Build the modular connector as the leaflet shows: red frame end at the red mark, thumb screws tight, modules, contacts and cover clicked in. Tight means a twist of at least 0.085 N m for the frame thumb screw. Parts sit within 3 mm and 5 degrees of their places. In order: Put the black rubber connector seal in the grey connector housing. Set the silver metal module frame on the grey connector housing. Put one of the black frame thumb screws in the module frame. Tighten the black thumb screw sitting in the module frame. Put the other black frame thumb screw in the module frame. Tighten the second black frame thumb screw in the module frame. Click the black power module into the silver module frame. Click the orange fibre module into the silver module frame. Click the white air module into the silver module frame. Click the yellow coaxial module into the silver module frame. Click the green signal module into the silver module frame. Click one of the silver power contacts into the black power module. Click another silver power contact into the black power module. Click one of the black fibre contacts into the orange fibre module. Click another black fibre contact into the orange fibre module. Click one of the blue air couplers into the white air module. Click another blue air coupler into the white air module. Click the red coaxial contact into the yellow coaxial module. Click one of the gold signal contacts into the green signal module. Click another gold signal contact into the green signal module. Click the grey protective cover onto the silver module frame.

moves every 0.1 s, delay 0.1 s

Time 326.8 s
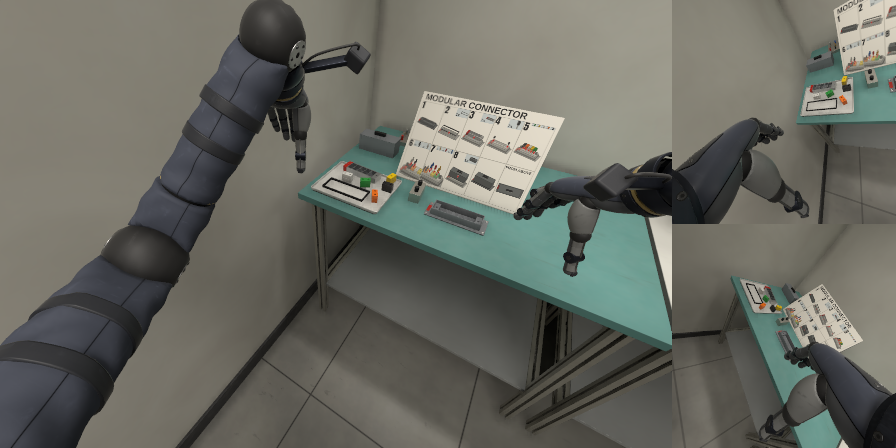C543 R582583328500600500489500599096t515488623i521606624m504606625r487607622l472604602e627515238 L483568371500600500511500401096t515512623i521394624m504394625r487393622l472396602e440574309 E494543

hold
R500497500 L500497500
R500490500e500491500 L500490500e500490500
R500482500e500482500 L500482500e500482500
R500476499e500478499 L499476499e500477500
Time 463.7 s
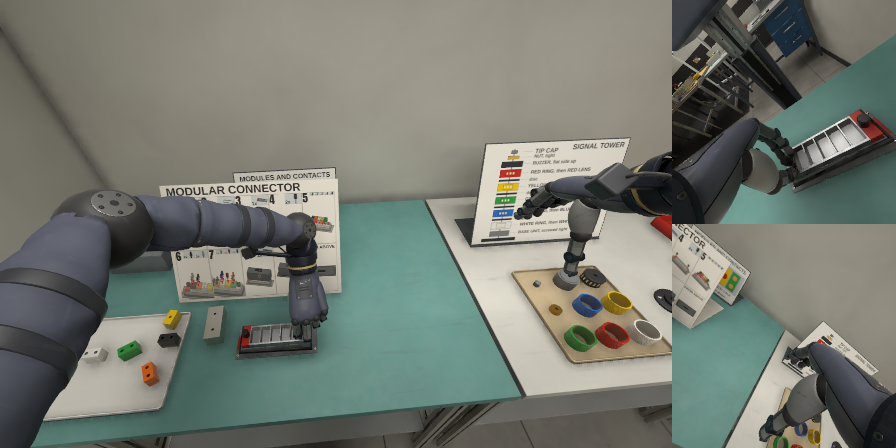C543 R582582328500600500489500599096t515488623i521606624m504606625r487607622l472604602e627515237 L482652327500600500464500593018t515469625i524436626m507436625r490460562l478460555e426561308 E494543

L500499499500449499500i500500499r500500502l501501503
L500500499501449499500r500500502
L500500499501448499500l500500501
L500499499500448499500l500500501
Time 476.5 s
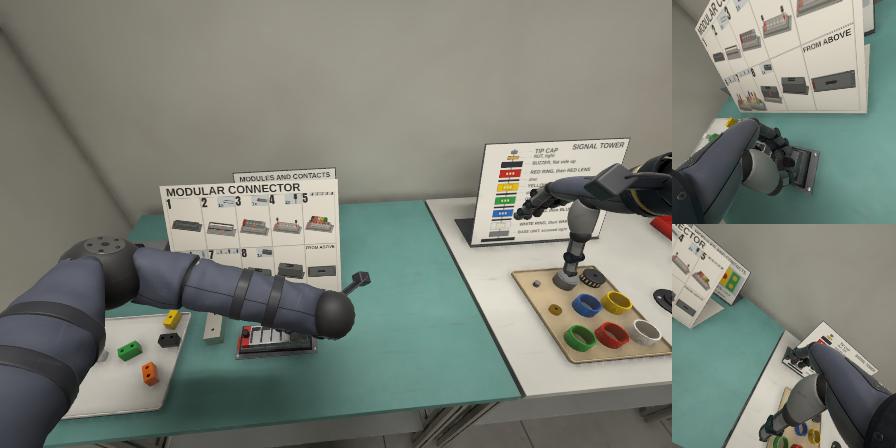C543 R582583328500600500489500599096t515488623i521606624m504606625r487607622l472604602e627514237 L482652326500600500581500441018t515470624i524436625m506436626r490459566l479460559e427579306 E494543

hold
L500500500500500500500
L500500500
hold
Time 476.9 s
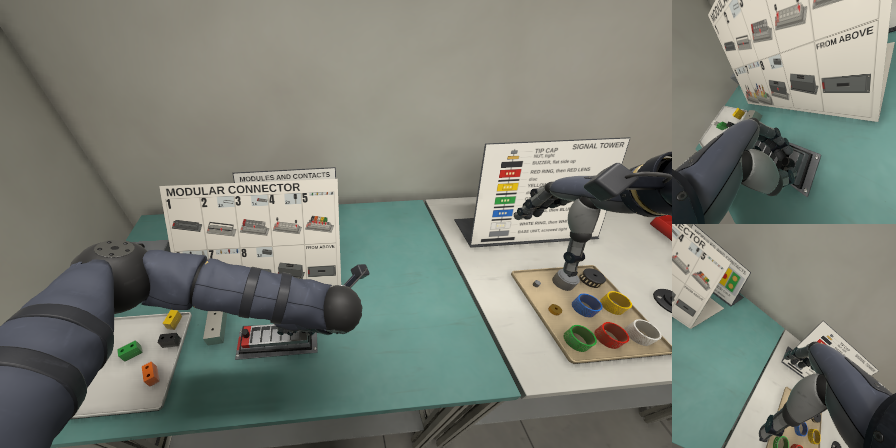C543 R582583328500600500489500599096t515488623i521606624m504606625r487607622l472604602e627514238 L482652326500600500583500444018t515470624i524436625m506436626r490459566l479460559e428579306 E494543

Lt500496500i500505500m500505500
L501500500500501500500
L500500500500504500500t500496500i500505500m500505500
L500500500500507500500i500501500m500501500
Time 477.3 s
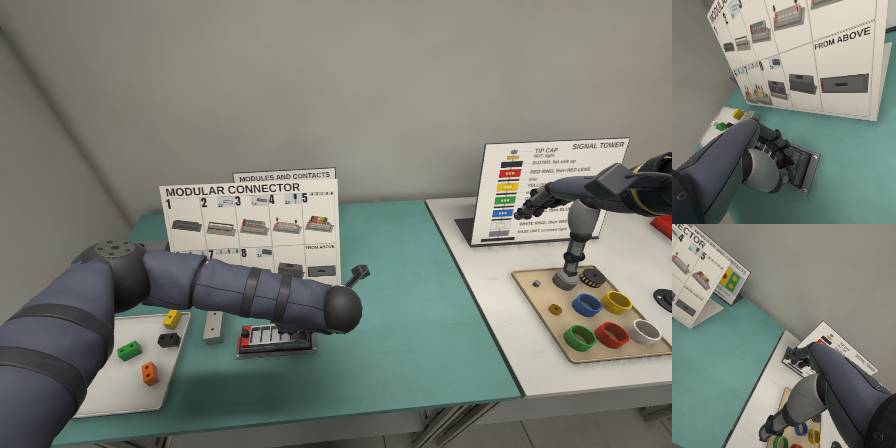C543 R582583328500600500489500599096t515488623i521606624m504606625r487607622l472604602e627514238 L482652326500600500581500442010t515466624i524441625m506441626r490459566l479460559e428579306 E494543

L499500500500516500500t501488496i499506498m500506497r500500499e492489501
L499500500500533500500t502476490i498511495m499512493r500500497l500500497
L499499501500546500500t502478491i498510496m499511494e474475498
L498499501500550500500t501478491m499511495r500500497e470471496
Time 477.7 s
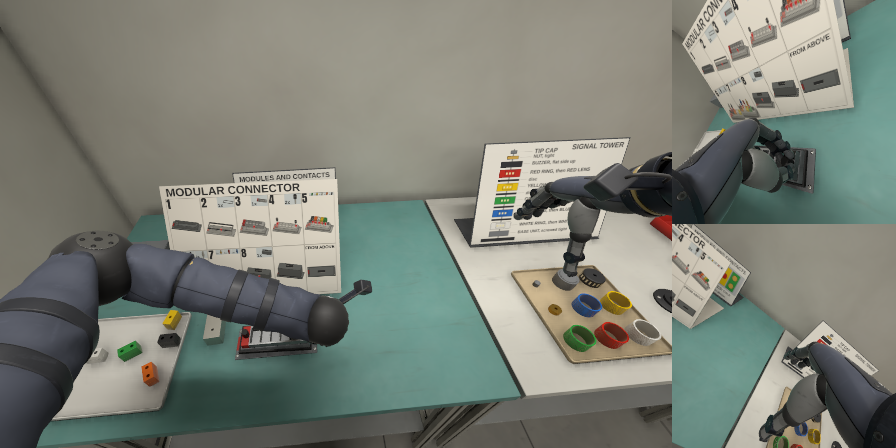C543 R582583328500600500489500599096t515488623i521606624m504606625r487607622l472604602e626514238 L482653326500600500557500418004t516463623i524445624m506443624r490460564l479460557e424575306 E494543

L498499501501551500500t501475489i498510496m500512494r500500497l501499498
L498499501500551499500t500475488l501499498e467471490
L498499501500551499500t499477489i498509496m500510495r500500497l500500498e465477486
L499499501500552500500t498479491i498508497m500509496l500500498e464490482
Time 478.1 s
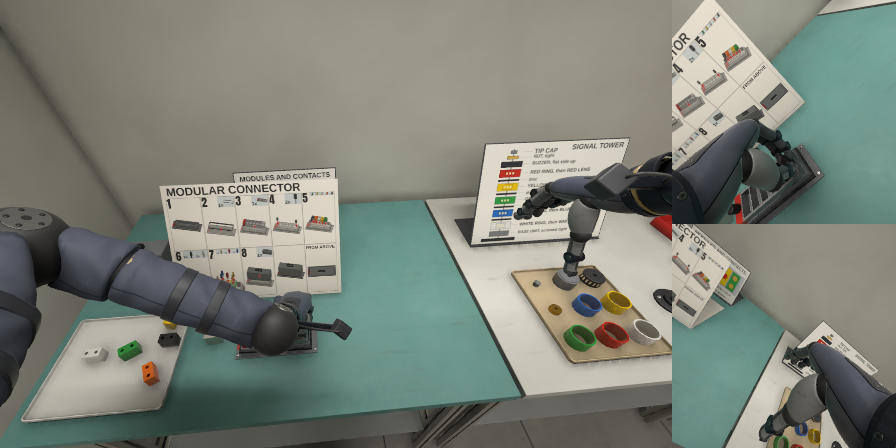C543 R582582328500600500489500599096t515488623i521606624m504606625r487607622l472604602e627514238 L482652326500600500476500403003t518463623i524445624m506444624r491460560l479460554e408561302 E494543

L499499502500551500500t497481492i498507497m500508496r500499497l500500498
L499499502500550499500t497483493l500499498e498467498
L500499502500543499500t496485494i498506498m500507497r499499498
L500499502500528499500t495486495m500507497r499499499l500499499
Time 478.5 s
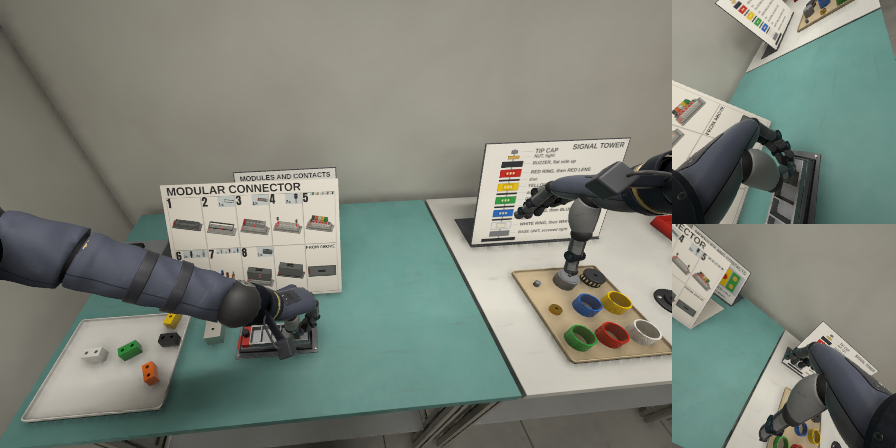C543 R582582328500600500489500599096t515488623i521606624m504606625r487607622l472604602e627514238 L482653326500600500419500442004t518463623i524444624m506444624r490459557l479459552e405550300 E494543

L500499502500516500500m500506497l500499499
L499499502500511500500i499505498r500499499
L499499502500509500500t496486495r500499499
L500499502500509500500t496487495
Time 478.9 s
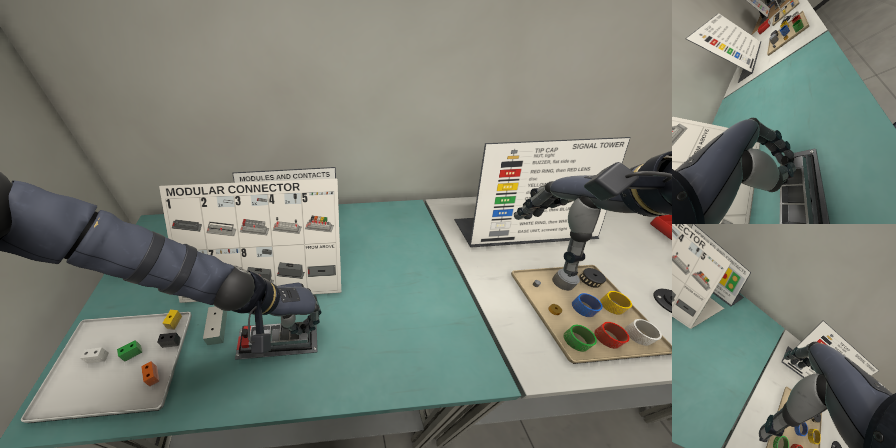C543 R582582328500600500489500599096t515488623i521606624m504606625r487607622l472604602e627514238 L482652326500600500409500459004t517463623i524444624m506443625r490458556l478458551e410544302 E494543

L500499502501510500500
L501499503501510499500
L501499503500509499500t496486494e506496502
L500499502500509500500t496485494i498506498m500507497
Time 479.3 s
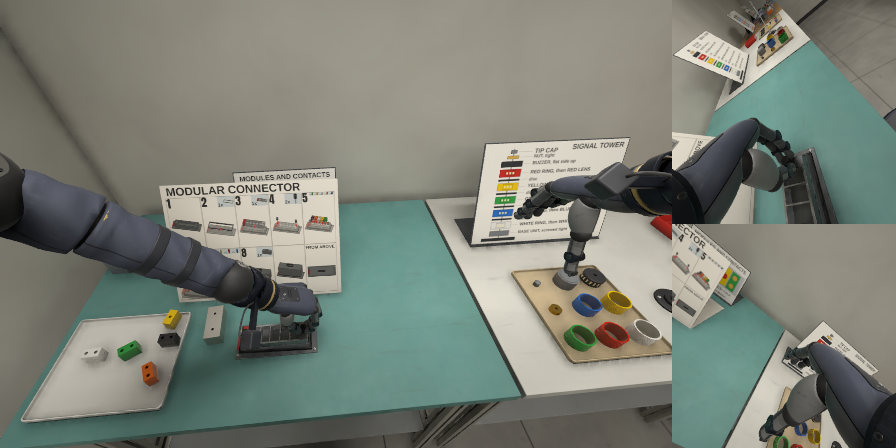C543 R582582328500600500489500599096t515488623i521606624m504606625r487607622l472604602e627514238 L482653326501600500404501473004t517463623i524444624m506443625r490457556l478458551e413542303 E494543

L500499502500511501500t496484493e505500502
L501499503500525501500t496483493i498507497m500509496
L501499503500541500500e508511505
L501499502500550499500e505526506
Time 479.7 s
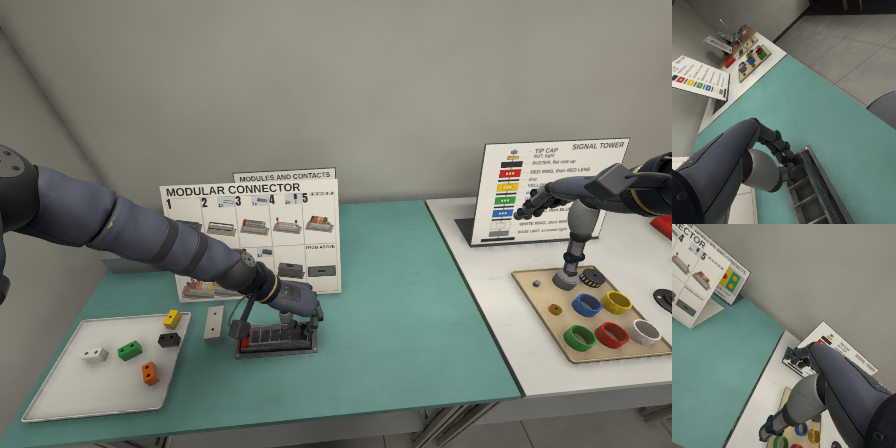C543 R582583328500600500489500599096t515488623i521606624m504606625r487607622l472604602e627514238 L482653326500600500401500510004t516463623i523445624m506443625r490457556l478458551e416544304 E494543

L501499502500551500500m499508496e503535505
L501499502500551500500e511538507
Re502503500 L501499502501551500500e521534508
L502499502501551500500e526534507
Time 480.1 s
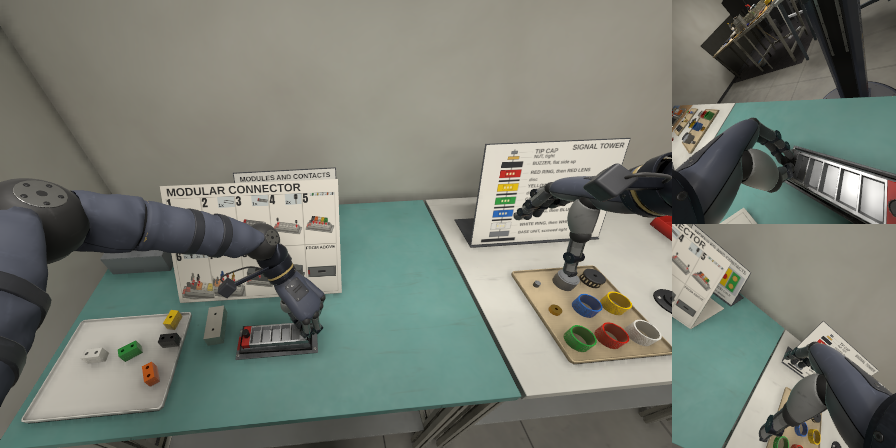C543 R582583328500600500489500599096t515488623i521606624m504606625r487607622l472604602e627515238 L482653326501600500435500576004t515463623i523445624m505443625r490457556l478458551e420559307 E494543

L502499502500551501500e531531506
L502499502500551501500
L502499501500550500500
L502499500500546500500m500510495
